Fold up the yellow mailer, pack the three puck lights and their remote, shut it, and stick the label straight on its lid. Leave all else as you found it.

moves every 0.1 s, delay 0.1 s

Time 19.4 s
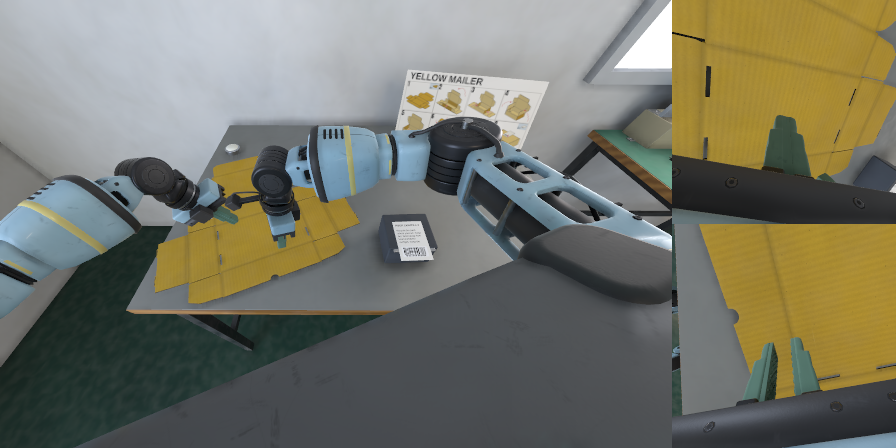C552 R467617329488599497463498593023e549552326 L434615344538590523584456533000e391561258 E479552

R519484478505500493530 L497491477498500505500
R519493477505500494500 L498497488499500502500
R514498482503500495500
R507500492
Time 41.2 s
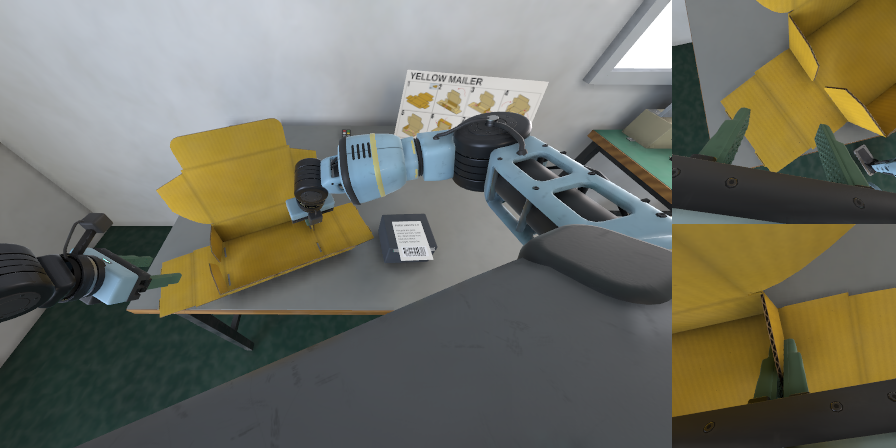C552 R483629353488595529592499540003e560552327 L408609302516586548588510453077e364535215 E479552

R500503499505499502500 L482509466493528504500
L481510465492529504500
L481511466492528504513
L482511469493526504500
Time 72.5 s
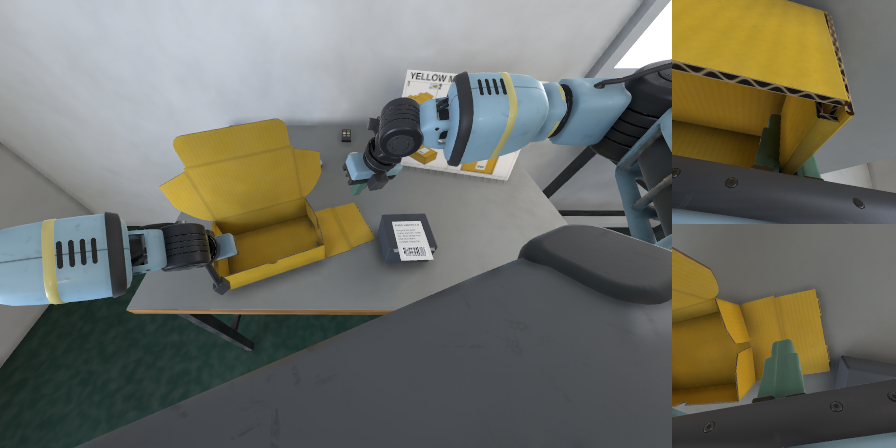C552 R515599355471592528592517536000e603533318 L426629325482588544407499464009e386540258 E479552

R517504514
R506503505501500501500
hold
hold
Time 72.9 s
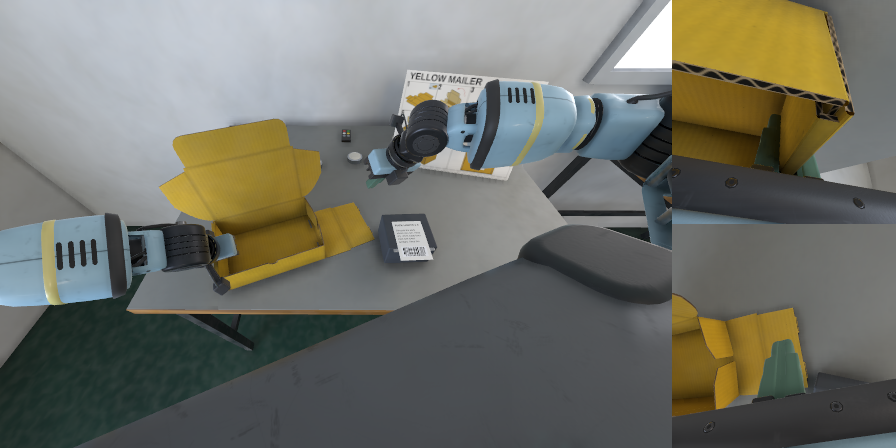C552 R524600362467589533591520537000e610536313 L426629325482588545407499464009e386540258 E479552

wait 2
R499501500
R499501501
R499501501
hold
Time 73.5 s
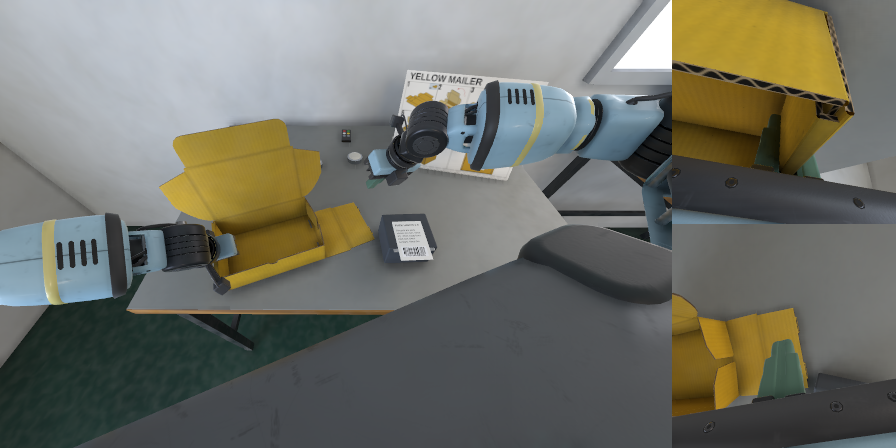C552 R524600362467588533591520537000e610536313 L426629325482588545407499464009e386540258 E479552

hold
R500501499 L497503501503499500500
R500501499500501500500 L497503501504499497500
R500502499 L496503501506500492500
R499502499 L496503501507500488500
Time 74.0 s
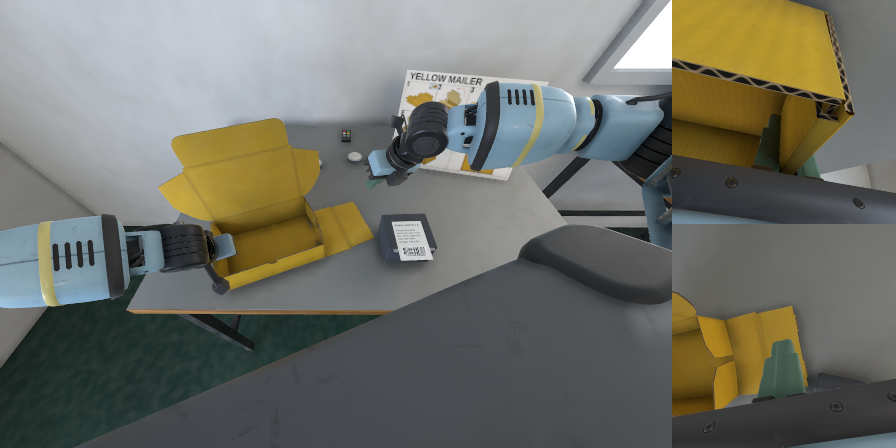C552 R524600361467588533591520536000e610536313 L426629325484588545407502463009e385540257 E479552

R499502498 L496504501508500486500
R499501498500501500500 L496504501508500485500
R500502499e498497501 L496504500508500487500
R500502499 L497503500507500490500
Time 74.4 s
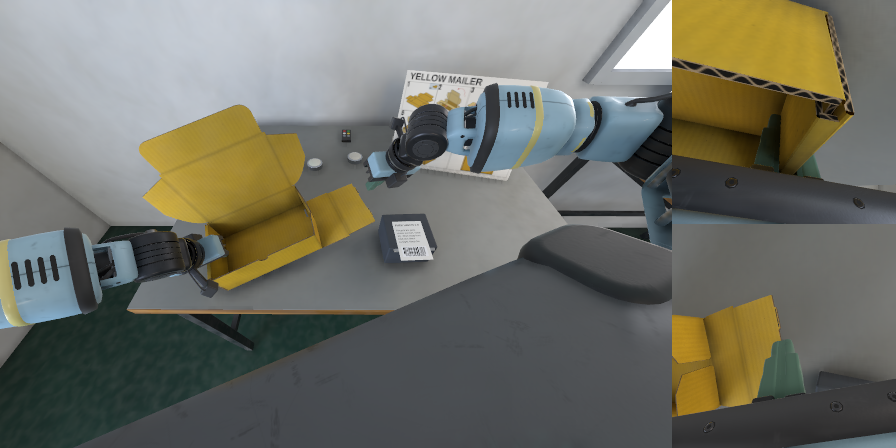C552 R524601360467588534591520536000e610536313 L425629325502586552410524464009e378543248 E479552

R499501499 L498504501506500493500
R498501499500501500500
R491504496 L499504501503500499500
R484505494
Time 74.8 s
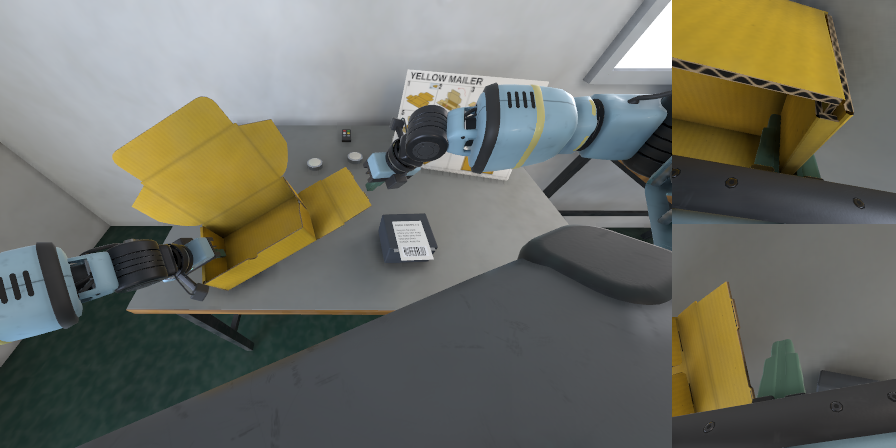C552 R523601360468588534592520535000e610535313 L425629325513582556414537465009e375545242 E479552

R483497494 L499504501502500501500
R486488495500500499500 L499503501502500503500
R486483495500500498500 L499503501501500506500
R484482494501500497500 L500503502500500508500
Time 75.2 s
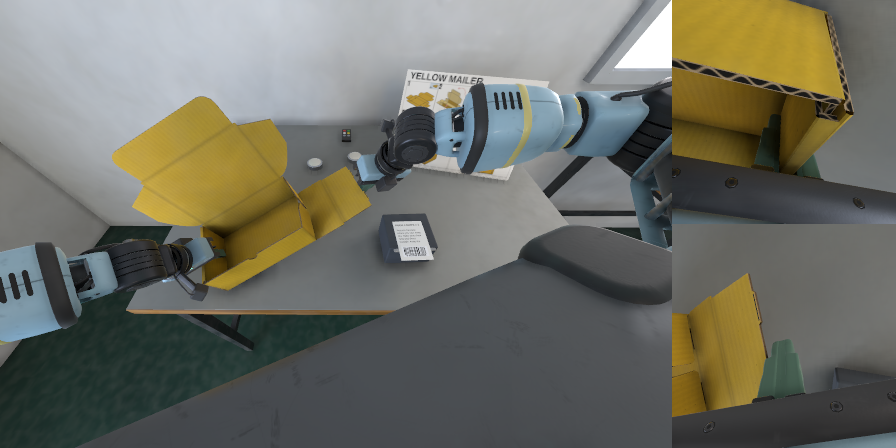C552 R517599357468589534592520534000e606534316 L425629324513582556414537465009e375545242 E479552

R479485492501500495500 L500503502499500510500
R478490491502500494500e474487511 L500503502499500511500e510497514
R477498491502500495500e472491511 L500503502499500512500
R477506491501500496515e474496510 L500503502499500512500
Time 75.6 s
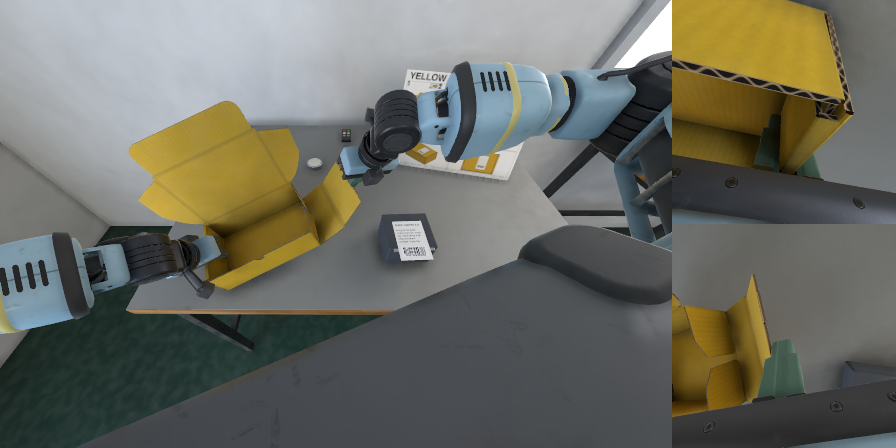C552 R509593354474590536593513534000e597530320 L425629325503586552410525464009e378543248 E479552

R477515492e474504510 L500503502499500511500
R476518492500499500536e478506508 L500503502500500509500
R478519491499499501500 L500503501500501507500
R478513492500500502536 L500503502502501506500
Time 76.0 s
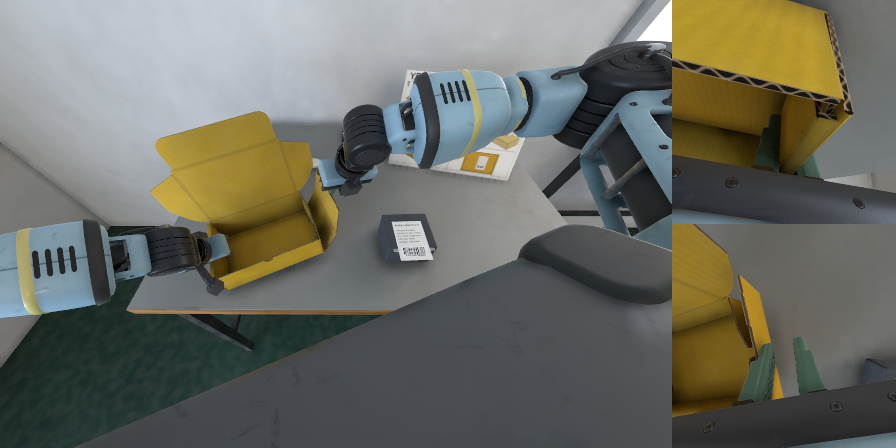C552 R500598351477590537593509535028e586531324 L425629325489588546408508463009e383541254 E479552

R480513493501500499500 L500503502502501505500
R482513494502500495532 L500503502502501504500
R485514495504500490500 L500503502502501503500
R487516495505500487500 L500503502502501503500
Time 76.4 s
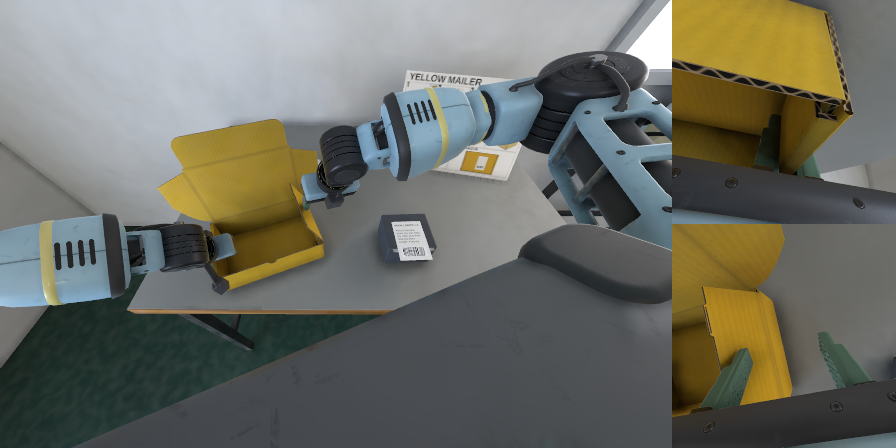C552 R492604348480590538594507535077e576533327 L426629325482588544407500463009e386540258 E479552

R487517495505500485500e454499502
R487518495506500485497
R490518497507499490500
R494520498507499496480
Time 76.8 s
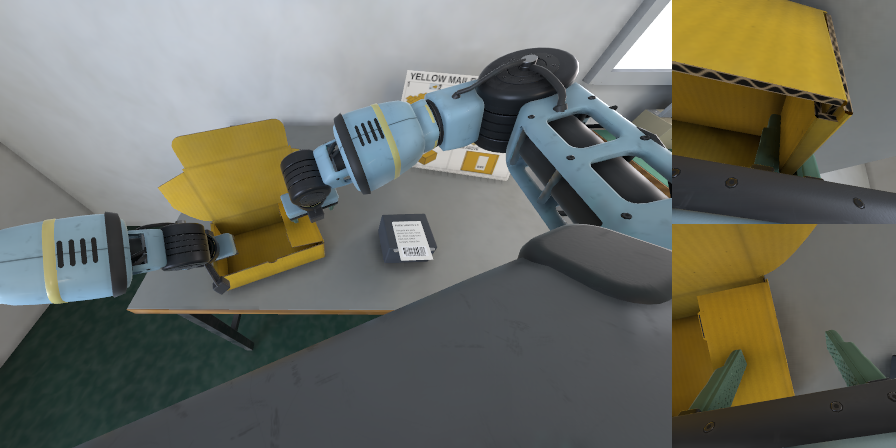C552 R486610346498589545593484534084e558533328 L426629325482588544407499463009e386540258 E479552

R499524500505499503500
R501526501503499508467
R504526502502499510500
R506522503502499510464e517514501
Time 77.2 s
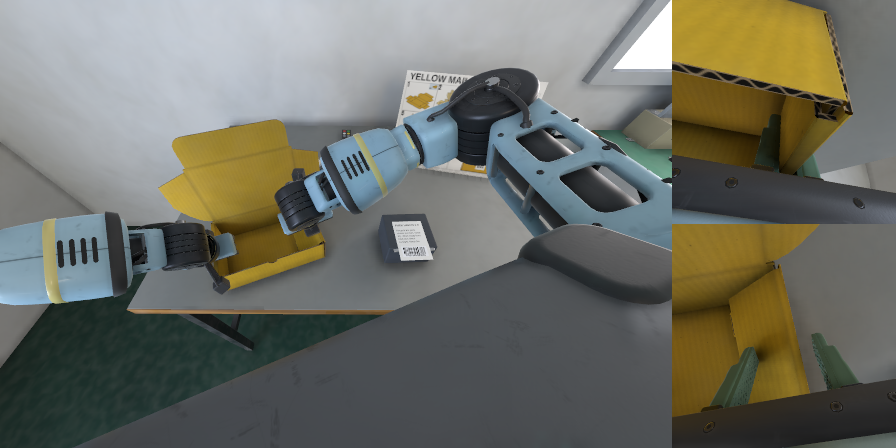C552 R484619345496585552593484534050e555540328 L426629325482588544407499464009e386540258 E479552

R507514503501499509500
R508508504500500506473
R509507504
R508506504
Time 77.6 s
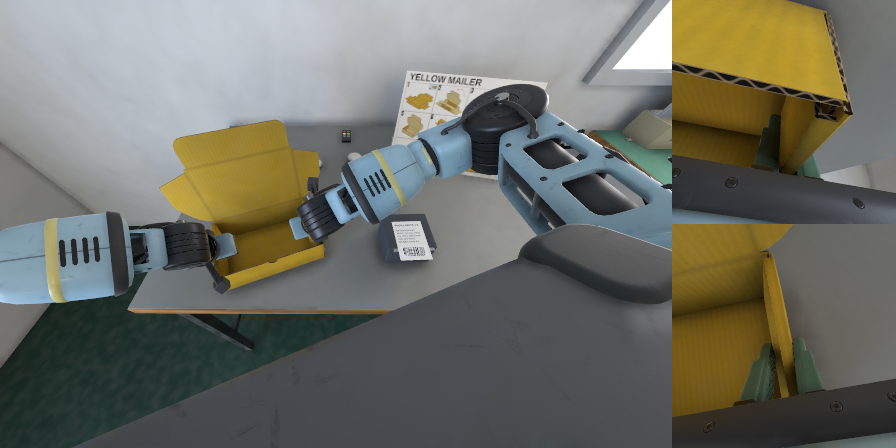C552 R485624346482583553593497536018e562543328 L426630326482588544407499464009e387540258 E479552

R507504504
R507503504
hold
R505502504
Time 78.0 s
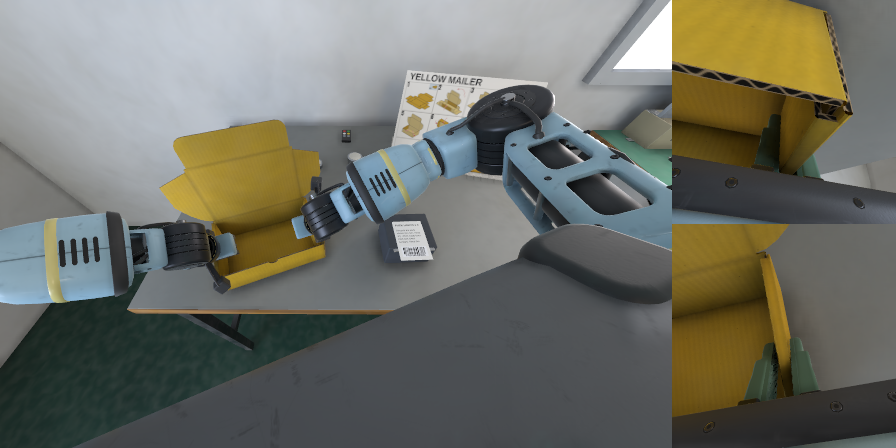C552 R486623346481583553593499536014e564544328 L426629325482588544407499464009e387540258 E479552

hold
R503502503501501497500
hold
hold
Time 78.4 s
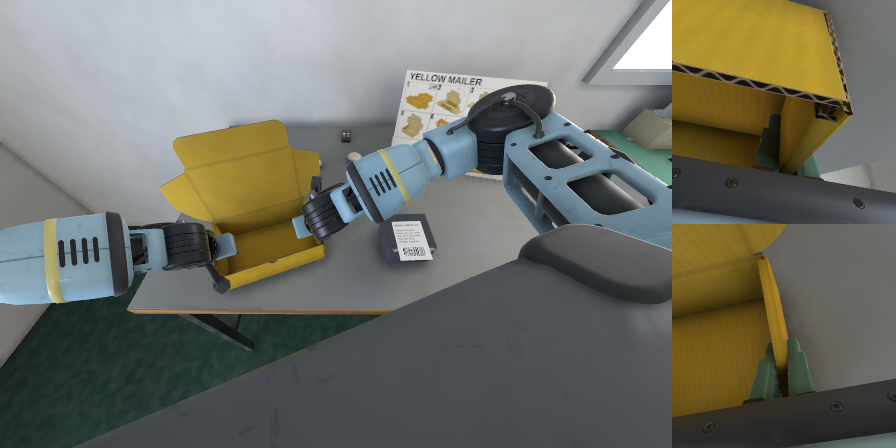C552 R486623346481583553593498536009e564543328 L426629325482588544407499464009e387540258 E479552

R503506503501501498506
R503510503
R503514502500501498506
R503518502500501498506
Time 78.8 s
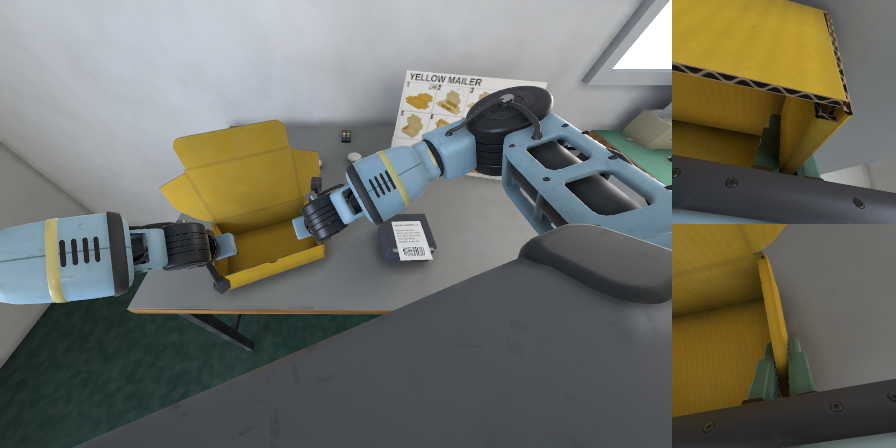C552 R486624346481582554593497536010e563544328 L426629326482588544407499464009e387540258 E479552

R503518502
R503516502
R503515502500501498506
R504516502500502497510e493505500
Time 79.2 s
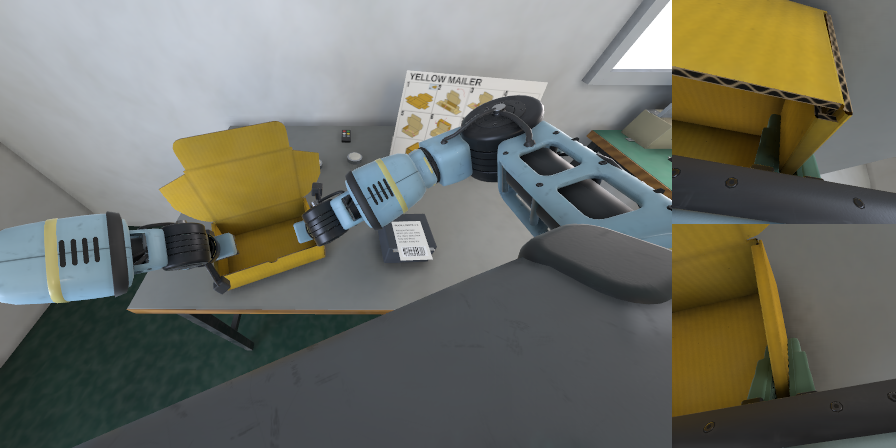C552 R486629346481582553593498536010e563547328 L426629326482588544407499464009e386540258 E479552

R504516502501502497505
R504516503502501497497
R504517503503500496500
R505517504504501496500
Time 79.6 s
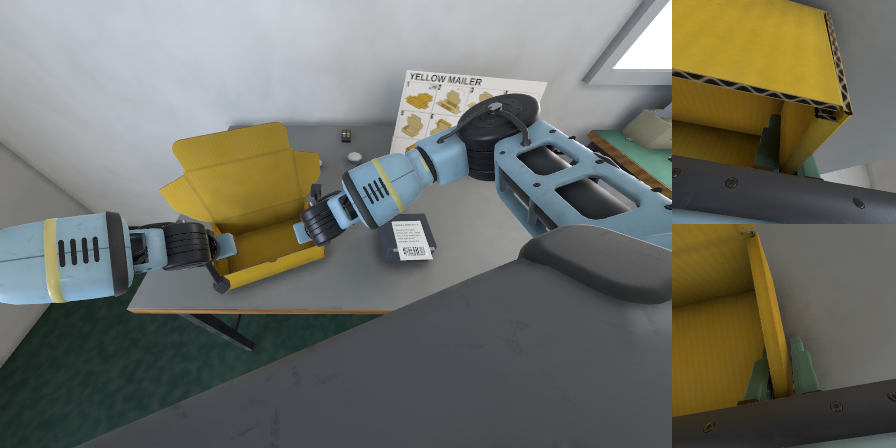C552 R486629346484584553593495536017e561546328 L426629326482588544407499463009e386540259 E479552

R505518504504501496500
R505518504505501496500
R505518505
R505518505505501497500
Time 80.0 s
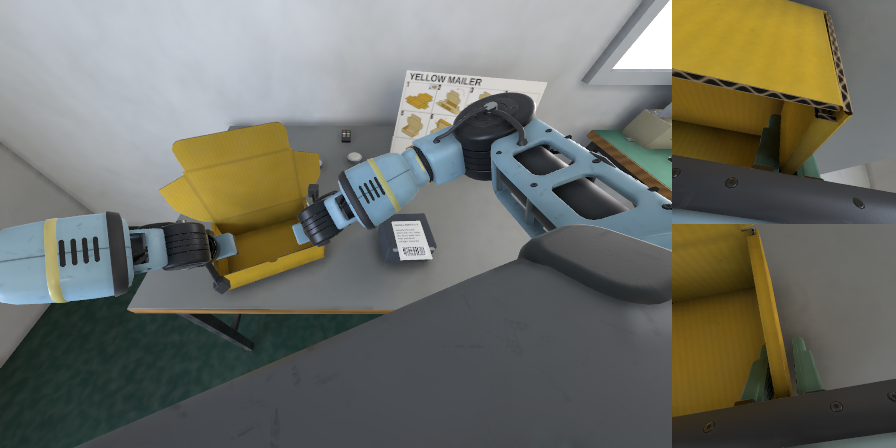C552 R487629346488584553593491536019e559546328 L426629326482588544407499463009e386540259 E479552

R506518505
hold
hold
R501506503503502501507 L499501502503500502517
R497495501502501504500 L499498501
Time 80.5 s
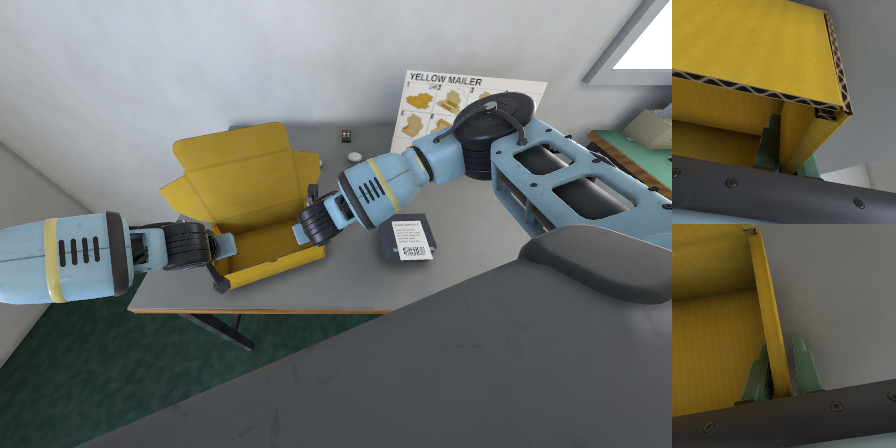C552 R487629346488584553592490537019e559546328 L426629326482588544407499463009e387540259 E479552

R497484498503501504500e503492500 L500489499
R499474495e503484500 L501478496
R502465492e505478500 L503465493
R504459490e509475500 L504458491
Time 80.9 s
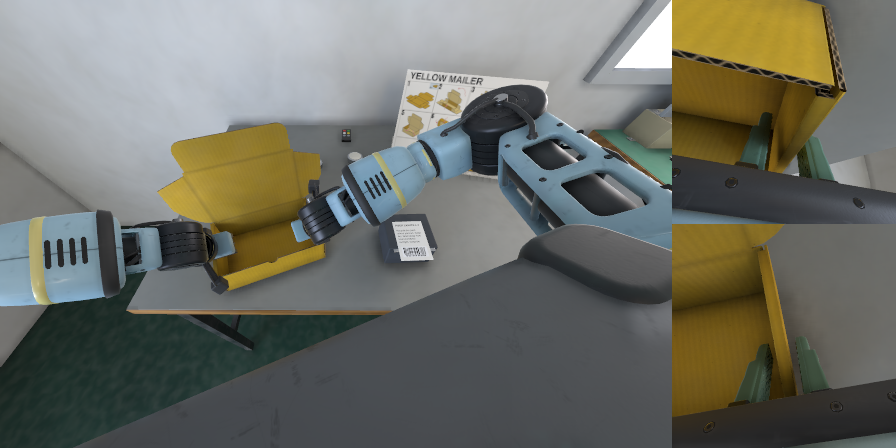C552 R486623344485583554593494536026e562543328 L426624324481587545407499463026e386537256 E479552

R504452490500500500500e511470499 L504452491
R504449491e511467497 L504451492501497499506
R508450492497500499500 L503463493503481489500
R513452493493500498500 L503479494504465478511e492499490
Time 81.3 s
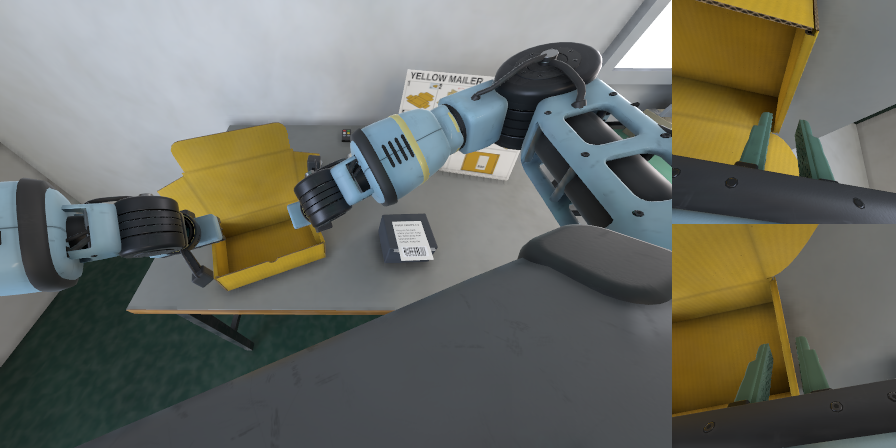C552 R488603340484583554593494536026e566530327 L428604320480586546408499462027e383525252 E479552

R520454493491500498500 L502490494505456474500e493506493
R525453492490501498500 L502490495505453475505e495505495
R529453490490501498500 L502491495504452476500
R530453489490500497500 L502492494503451476506
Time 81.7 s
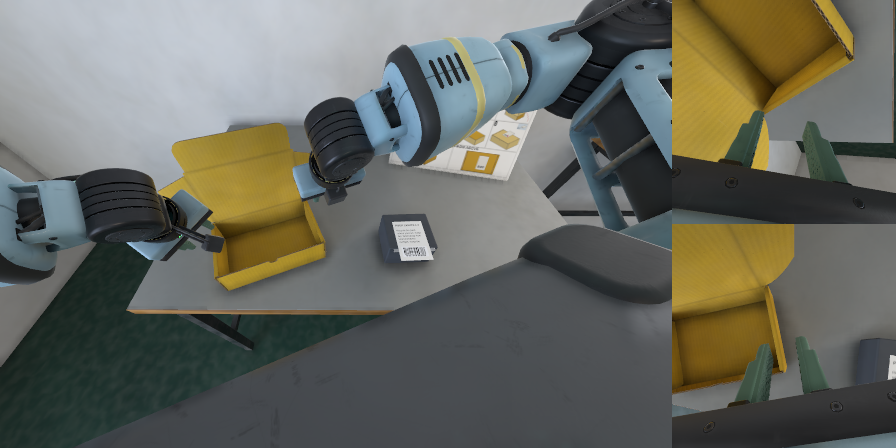C552 R496582337487589544593496536026e578518323 L429597318484589542450529419043e380526248 E479552

R531454490490500497500 L502494494503451477500
R532454490490500497500 L502494495503451479506e499504500
R531457490491501498500e527486484 L502495494502450480500e500502501
R529460490491501498500e523487485 L503495494502450481506e499504501
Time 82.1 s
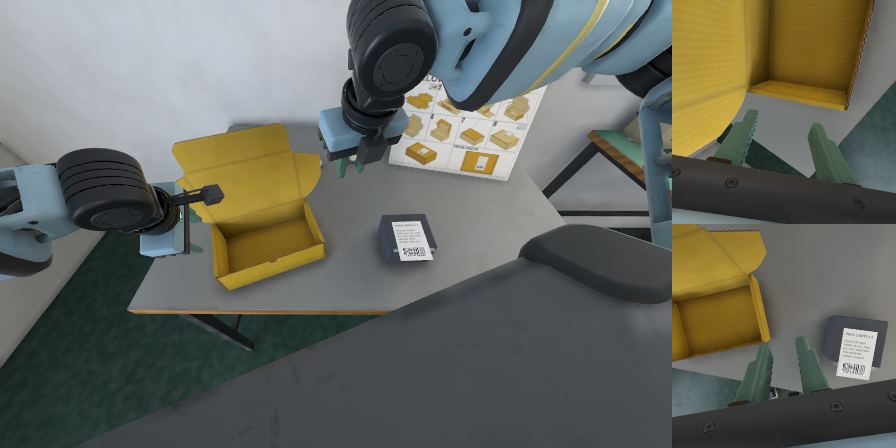C552 R509562332490594531593498537026e591511317 L430594315487593535527537411055e379529247 E479552

R525465491492500498500e518491487 L502497494502450481500e499506499
R521473493493500498500 L502499494502449482505e499506500
R512484497 L502498495502449483500e500505501
L502496495501452485500e500504501
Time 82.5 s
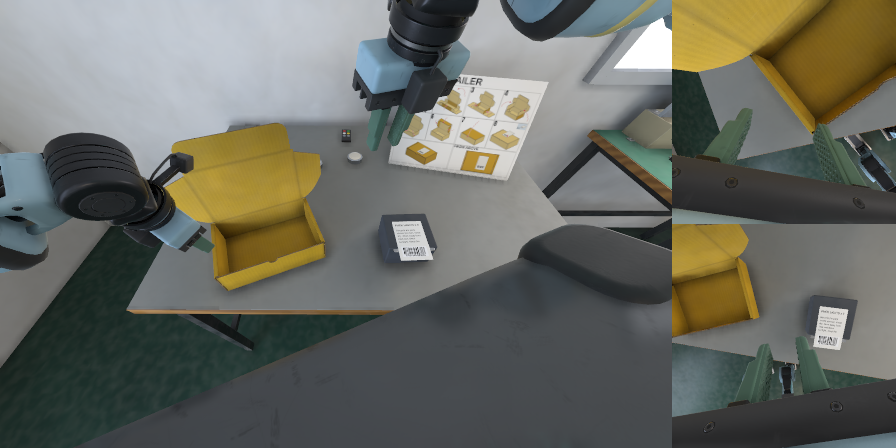C552 R520547328492598521593500536026e600507312 L431591313489595528588522458066e378531247 E479552

L501479497500470491500e501494500
R500500500 L500459499500489497500e502481498
L501452500e503474497
L501458499
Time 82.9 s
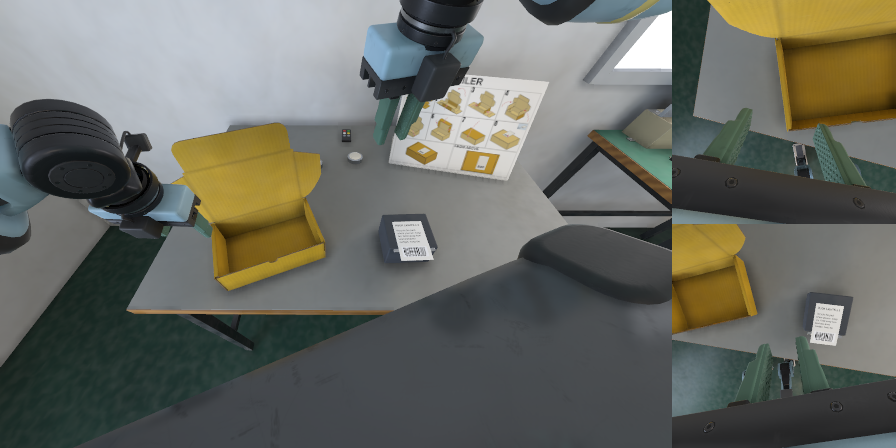C552 R521545328492598520593500536026e600507311 L432582312491597524600509502066e379528247 E479552

L500474500
hold
hold
hold
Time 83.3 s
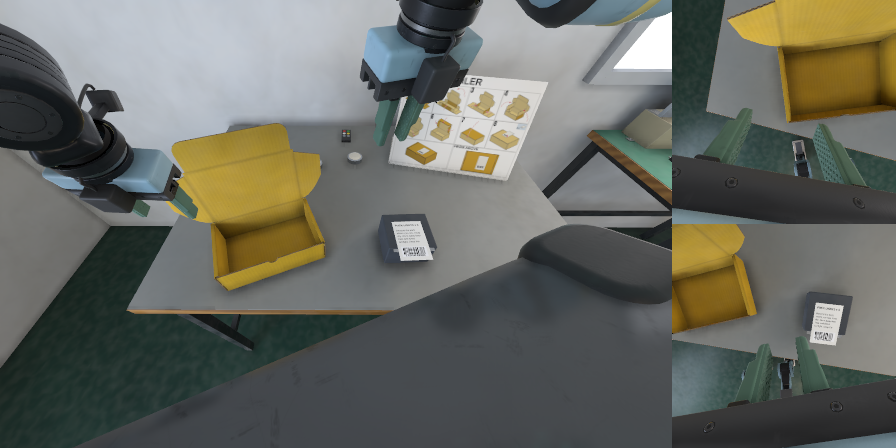C552 R521546328492598520593500536026e600507311 L432570311491597524600509502066e380522246 E479552

hold
hold
R500499500 L500500499
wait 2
L501500500
hold
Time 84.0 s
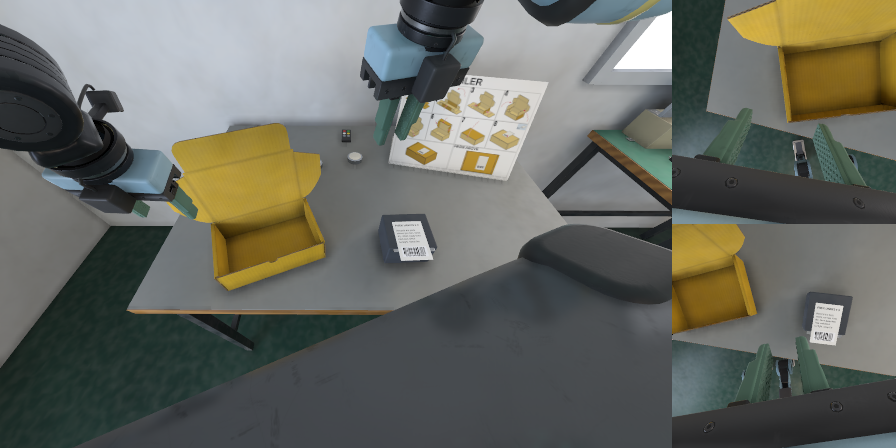C552 R521545328492598520593500536026e600507311 L432570311491597524600509502066e379522246 E479552

hold
B503501503
B513502510
B527504520
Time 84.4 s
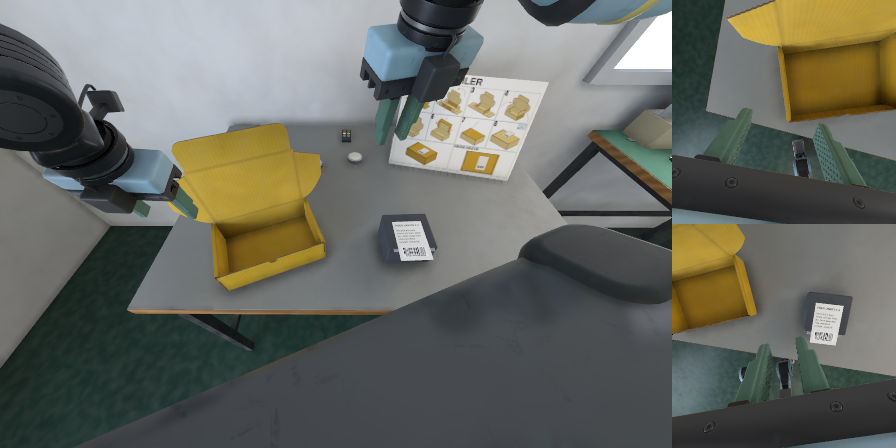C552 R521545328492598520593500536026e600507311 L432570311490597524600509502066e379522247 E479552

B540506530
B551509538
R498501503 B558510543
B561511545
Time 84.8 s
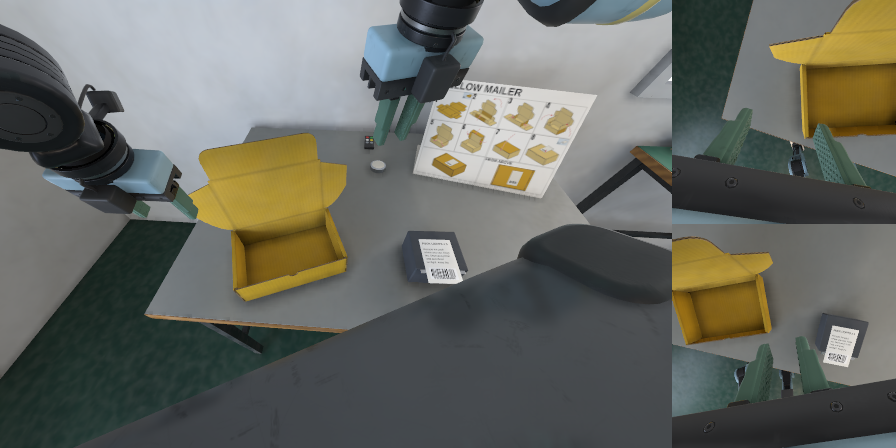C552 R521546328492598520593500536026e600507311 L432570311490597524600509502066e379522246 E479552

B560511545
B555510542
B547508537
B537506529
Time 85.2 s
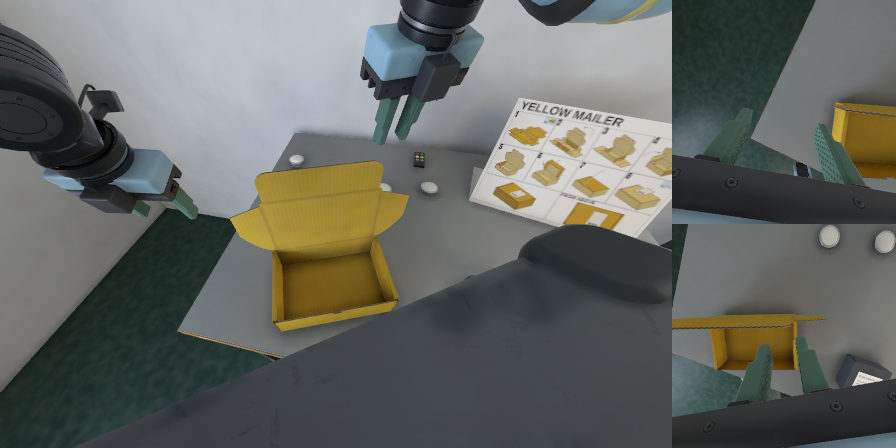C552 R521546328493598519593500536026e601507310 L432571311491597524600509502066e380522246 E479552

B525504519
B511502508
hold
hold
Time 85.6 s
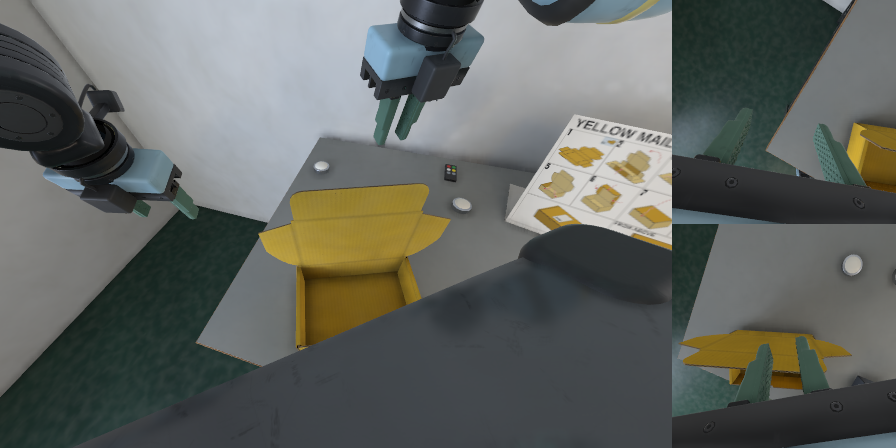C552 R522546328493598519593500536026e601507310 L432571311491597524600509502066e380522246 E479552

hold
hold
R499501502
hold
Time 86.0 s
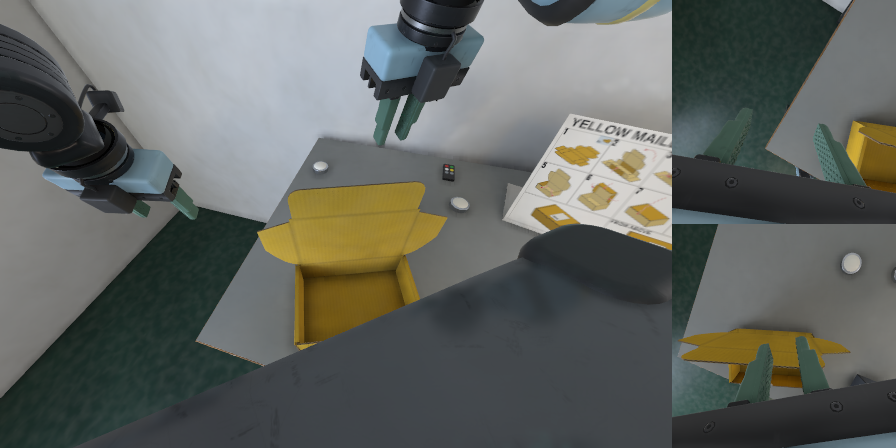C552 R521545328492598520593500536026e600507311 L432570311491597524600509502066e380522246 E479552

hold
R511506509501502500504 L496483491500493498500
R521514521502505500509 L491468481499487496500
R528518527502507500500 L487466470499484495500
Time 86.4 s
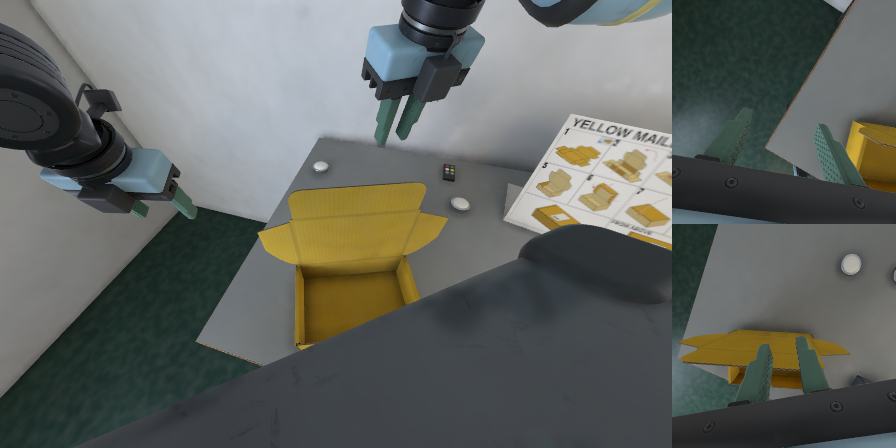C552 R525547330493598521594500534034e604510310 L431566309491597523599507509066e378520243 E479552

R532520529502507500507 L484475462499483495500
R535522533503508500500 L482484460499484496500
R538525537503509500506e523519489 L484490465499487497500e486497469
R540526539503510500500e522518488 L490495480499492498500e492497480
